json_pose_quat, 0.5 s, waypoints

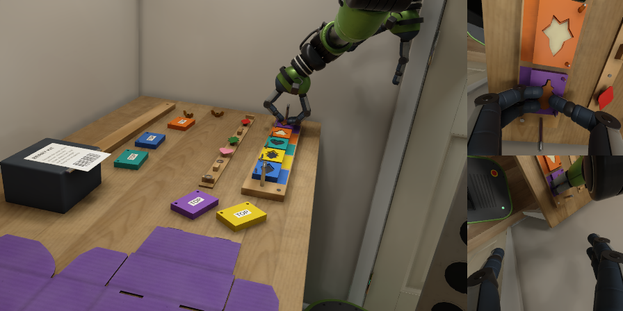R 230 -226 207, 41 0 -91, 91 0 41, 126, tips 0 -75 146, 12 74 147, -12 74 147. L 388 -83 28, 4 2 -100, 89 46 5, 9, tips 0 13 129, 12 -11 131, -12 -13 131. Base. Camera -105 880 373, 52 -76 -39, -80 -59 9
{"right": {"position": [0.230, -0.226, 0.207], "rotation": [0.148, 0.691, 0.692, 0.148], "gripper": 0.126, "thumb": [0.000, -0.075, 0.146], "index": [0.012, 0.074, 0.147], "middle": [-0.012, 0.074, 0.147]}, "left": {"position": [0.388, -0.083, 0.028], "rotation": [0.013, 0.520, 0.854, 0.020], "gripper": 0.009, "thumb": [0.000, 0.013, 0.129], "index": [0.012, -0.011, 0.131], "middle": [-0.012, -0.013, 0.131]}, "base": [0.000, 0.000, 0.000]}

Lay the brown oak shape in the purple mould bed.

{"left": {"position": [0.388, -0.083, 0.027], "gripper": 0.027, "thumb": [0.000, 0.023, 0.129], "index": [0.012, -0.022, 0.131], "middle": [-0.012, -0.022, 0.131]}}
